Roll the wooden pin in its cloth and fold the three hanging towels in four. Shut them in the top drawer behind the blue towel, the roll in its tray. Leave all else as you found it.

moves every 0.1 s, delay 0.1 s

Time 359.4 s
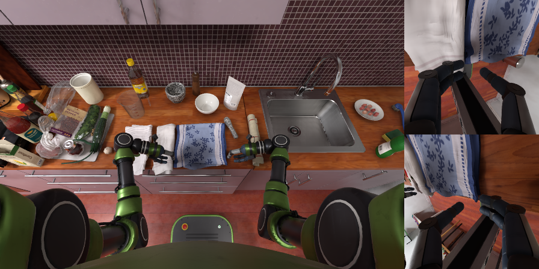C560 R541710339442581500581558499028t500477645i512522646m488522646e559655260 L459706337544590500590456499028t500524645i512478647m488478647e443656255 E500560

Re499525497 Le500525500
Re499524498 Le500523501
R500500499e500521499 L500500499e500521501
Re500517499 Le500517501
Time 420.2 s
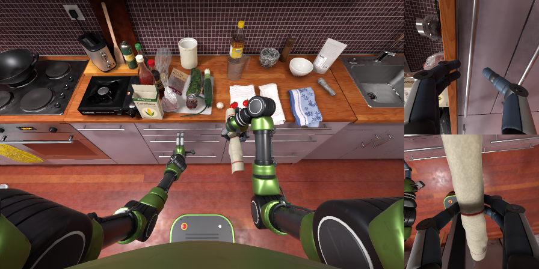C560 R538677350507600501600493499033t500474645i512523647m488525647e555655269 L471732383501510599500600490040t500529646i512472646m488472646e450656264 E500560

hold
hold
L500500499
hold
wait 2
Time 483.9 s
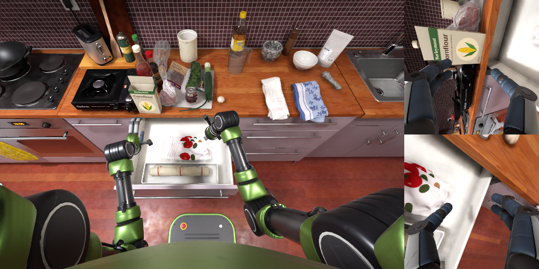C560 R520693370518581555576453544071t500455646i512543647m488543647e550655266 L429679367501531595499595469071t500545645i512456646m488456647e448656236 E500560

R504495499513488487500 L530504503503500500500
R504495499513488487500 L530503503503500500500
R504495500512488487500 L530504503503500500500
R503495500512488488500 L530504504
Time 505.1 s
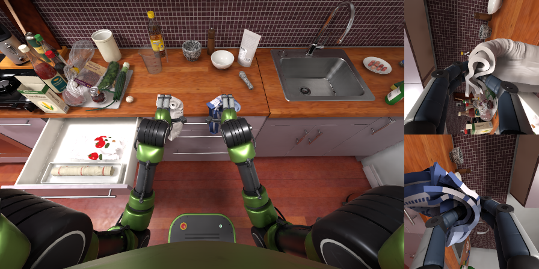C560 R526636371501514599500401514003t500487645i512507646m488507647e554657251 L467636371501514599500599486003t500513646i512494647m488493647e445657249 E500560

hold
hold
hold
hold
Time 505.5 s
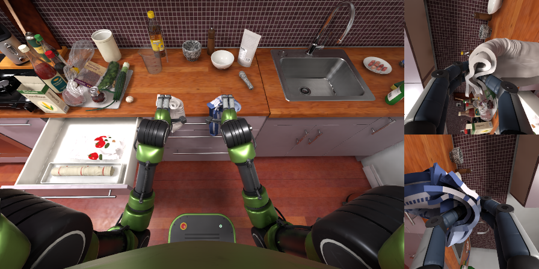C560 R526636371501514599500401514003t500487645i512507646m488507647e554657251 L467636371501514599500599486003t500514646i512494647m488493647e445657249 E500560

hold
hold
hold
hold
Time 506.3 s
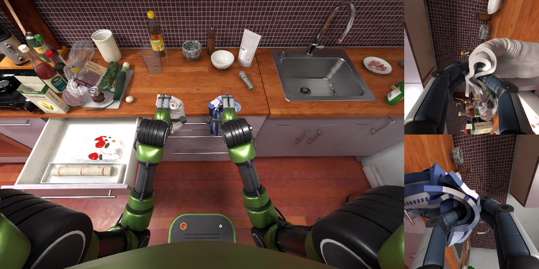C560 R526636371501514599500401514003t500487645i512507646m488507647e554657251 L467636371501514599500599486003t500514646i512494647m488493647e445657249 E500560

B500514500
B500521500
B500528501
B500534501
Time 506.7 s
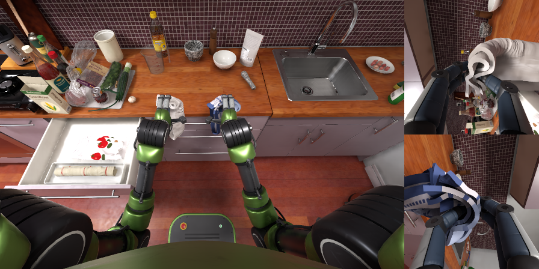C560 R525636371501514599500401514003t500487645i512507646m488507647e553657251 L466636371500514599500599486003t500513646i512494647m488493647e443657249 E500560

B500539501
B501544500
B501549500
B500553501
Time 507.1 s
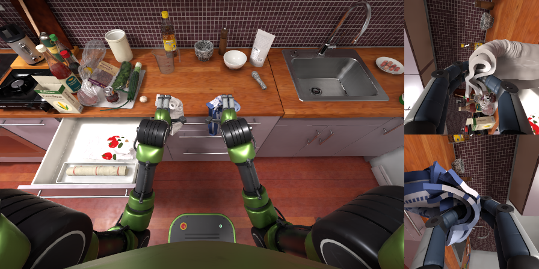C560 R525636371501514599500401514003t500487645i512507646m488507647e554657251 L466636371500514599500599486003t500513646i512494647m488493647e444657249 E500560

B500557501
B500561501
B500564501
B500566501
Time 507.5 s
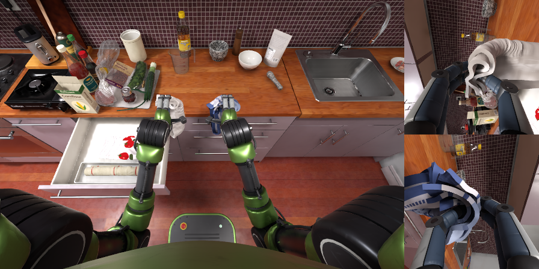C560 R525636371501514599500401514003t500487645i512507646m488507647e554657251 L466636371501514599500599486003t500513646i512494647m488493647e444657249 E500560

B501568501
B501569501
B500570501
B500570501
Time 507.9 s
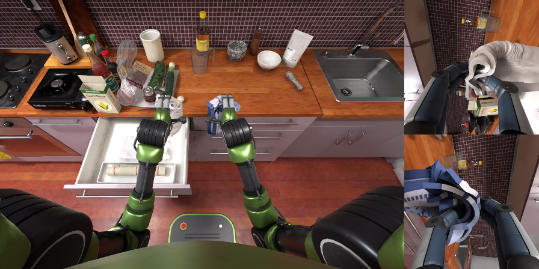C560 R526636371501514599500401514003t500487645i512507646m488507647e554657251 L467636371501514599500599486003t500513646i512494647m488493647e445657249 E500560

B500569502
B500567502
B500565501
B501563500
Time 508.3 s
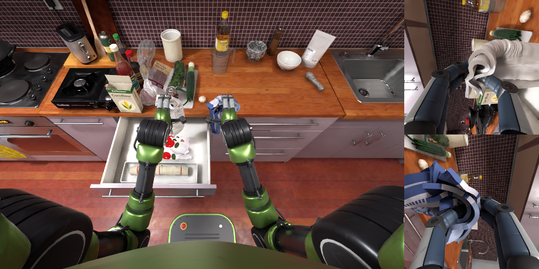C560 R526636371501514599500401514003t500487645i512507646m488507647e555657251 L467636371501514599500599486003t500514646i512494647m488493647e445657249 E500560

B501560501
B500556501
B500552501
B500548501
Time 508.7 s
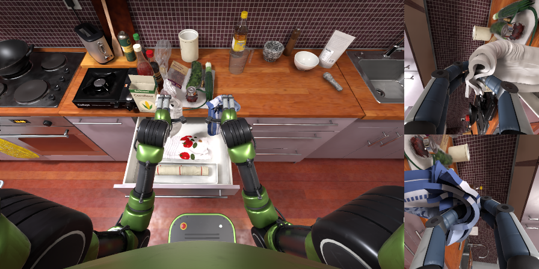C560 R526636371501514599500401514003t500487645i512507646m488507647e555657251 L467636371501514599500599486003t500513646i512494647m488493647e445657249 E500560

B500542501
B500537500
B501531500
B501525500
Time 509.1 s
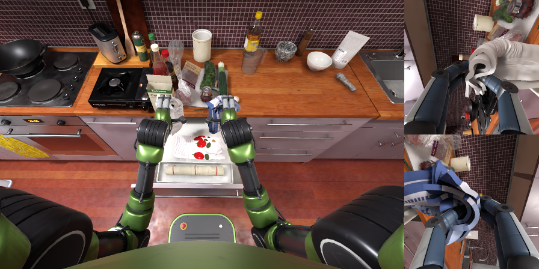C560 R526636371501514599500401514003t500487645i512507646m488507647e555657251 L467636371501514599500599486003t500513646i512494647m488493647e446657249 E500560

B500519501
B500513501
hold
hold
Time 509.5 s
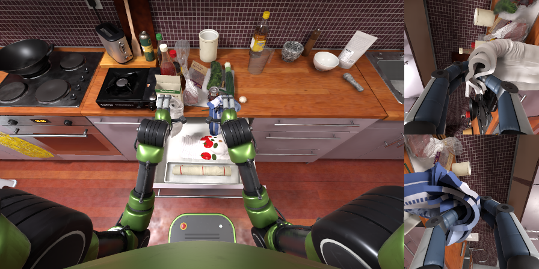C560 R526636371501514599500401514003t500487645i512507646m488507647e555657251 L467636371501514599500599486003t500513646i512494647m488493647e446657249 E500560

hold
hold
hold
hold
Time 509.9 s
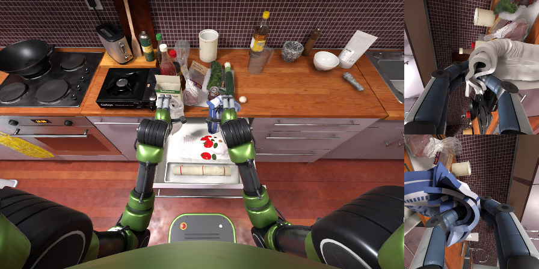C560 R525636371501514599500401514003t500487645i512507646m488507647e554657251 L466636371501514599500599486003t500513646i512494647m488493647e444657249 E500560

hold
hold
hold
hold
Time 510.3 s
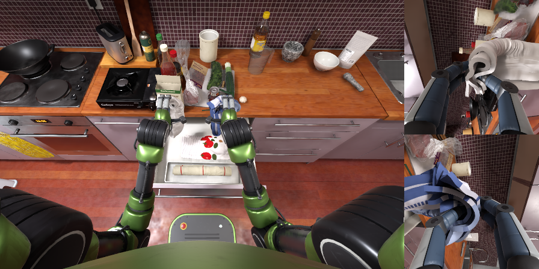C560 R526636371501514599500401514003t500487645i512507646m488507647e555657251 L467636371501514599500599486003t500513646i512494647m488493647e445657249 E500560

hold
hold
hold
hold
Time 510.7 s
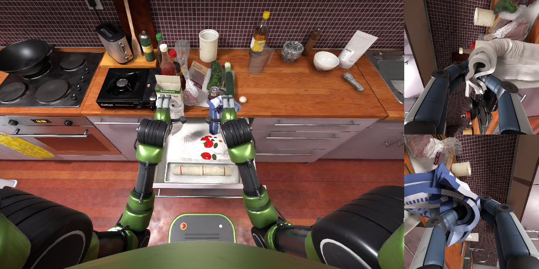C560 R526636371501514599500401514003t500487645i512507646m488507647e554657251 L467636371501514599500599486003t500513646i512494647m488493647e445657249 E500560

hold
hold
hold
hold
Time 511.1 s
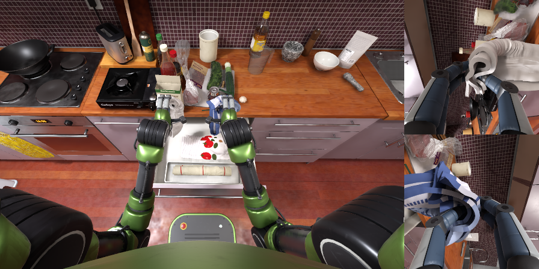C560 R526636371501514599500401514003t500487645i512507646m488507647e554657251 L467636371501514599500599486003t500513646i512494647m488493647e445657249 E500560

hold
hold
hold
hold
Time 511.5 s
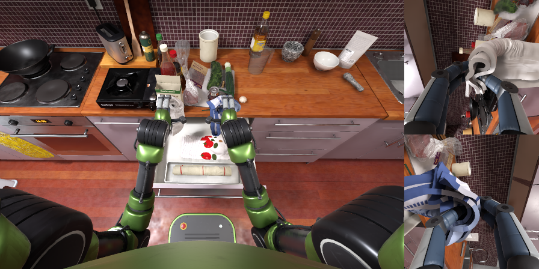C560 R526636371501514599500401514003t500487645i512507646m488507647e554657251 L467636371501514599500599486003t500514646i512494647m488493647e445657249 E500560

hold
hold
hold
hold
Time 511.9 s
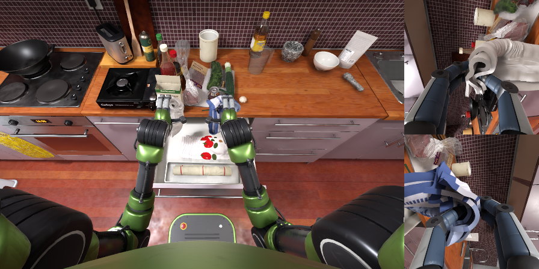C560 R526636371501514599500401514003t500487645i512507646m488507647e554657251 L467636371501514599500599486003t500513646i512494647m488493647e445657249 E500560

hold
hold
hold
hold
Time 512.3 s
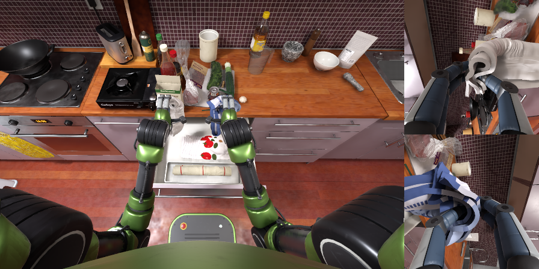C560 R526636371501514599500401514003t500487645i512507646m488507647e554657251 L467636371501514599500599486003t500513646i512494647m488493647e445657249 E500560

hold
hold
hold
hold
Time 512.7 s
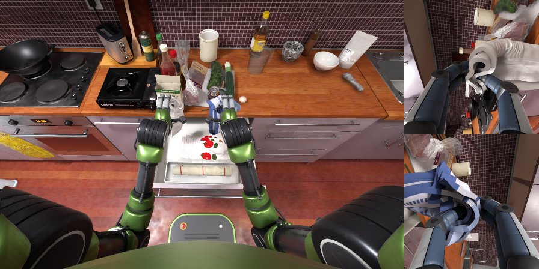C560 R526636371501514599500401514003t500487645i512507646m488507647e554657251 L467636371501514599500599486003t500513646i512494647m488493647e445657249 E500560

hold
hold
hold
hold
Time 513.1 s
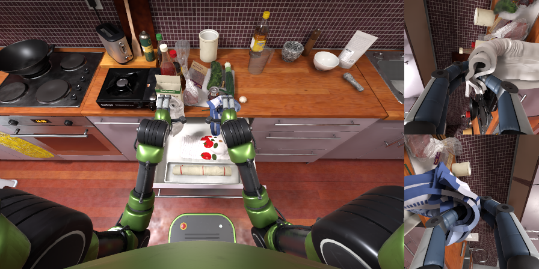C560 R526636371501514599500401514003t500487645i512507646m488507647e554657251 L467636371501514599500599486003t500513646i512494647m488493647e445657249 E500560

hold
hold
hold
hold
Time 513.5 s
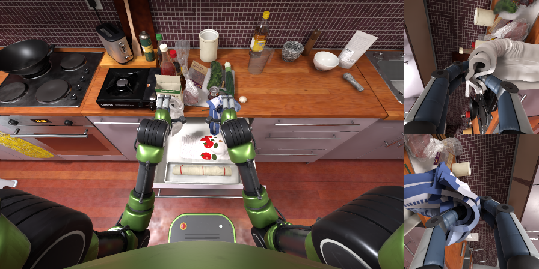C560 R526636371501514599500401514003t500487645i512507646m488507647e554657251 L467636371501514599500599486003t500513646i512494647m488493647e445657249 E500560

hold
hold
hold
hold
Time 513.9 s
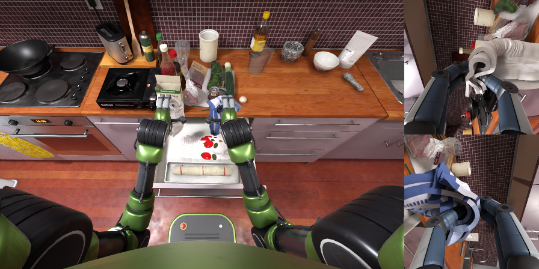C560 R526636371501514599500401514003t500487645i512507646m488507647e554657251 L467636371501514599500599486003t500513646i512494647m488493647e445657249 E500560

hold
hold
hold
hold
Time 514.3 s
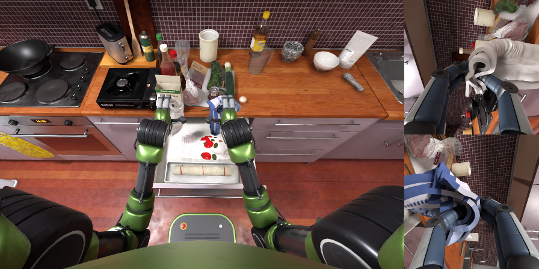C560 R526636371501514599500401514003t500487645i512507646m488507647e554657251 L467636371501514599500599486003t500513646i512494647m488493647e445657249 E500560

hold
hold
hold
hold
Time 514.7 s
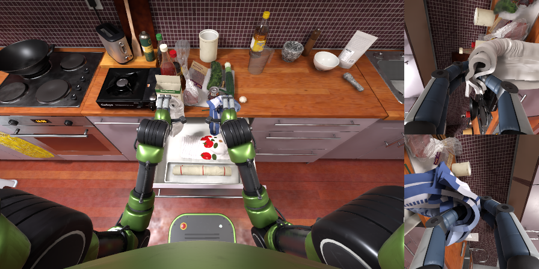C560 R526636371501514599500401514003t500487645i512507646m488507647e554657251 L467636371501514599500599486003t500513646i512494647m488493647e445657249 E500560

hold
hold
hold
hold
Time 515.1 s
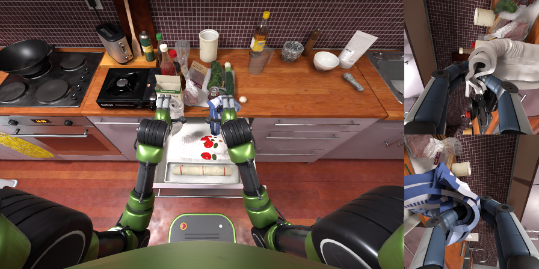C560 R526636371501514599500401514003t500487645i512507646m488507647e554657251 L467636371501514599500599486003t500513646i512494647m488493647e445657249 E500560

hold
hold
hold
hold
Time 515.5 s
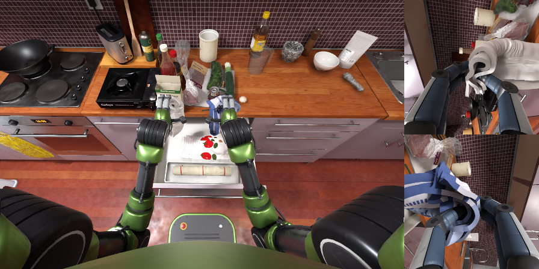C560 R526636371501514599500401514003t500487645i512507646m488507647e554657251 L467636371501514599500599486003t500513646i512494647m488493647e445657249 E500560

hold
hold
hold
hold
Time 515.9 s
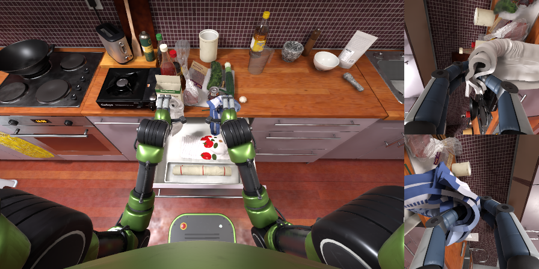C560 R526636371501514599500401514003t500487645i512507646m488507647e554657251 L467636371501514599500599486003t500513646i512494647m488493647e445657249 E500560

hold
hold
hold
hold
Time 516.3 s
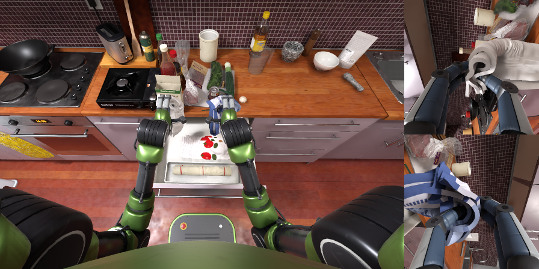C560 R526636371501514599500401514003t500487645i512507646m488507647e554657251 L467636371501514599500599486003t500513646i512494647m488493647e445657249 E500560

hold
hold
hold
hold
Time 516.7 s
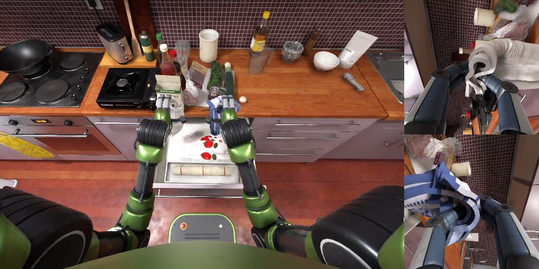C560 R526636371501514599500401514003t500487645i512507646m488507647e554657251 L467636371501514599500599486003t500513646i512494647m488493647e445657249 E500560

hold
hold
hold
hold
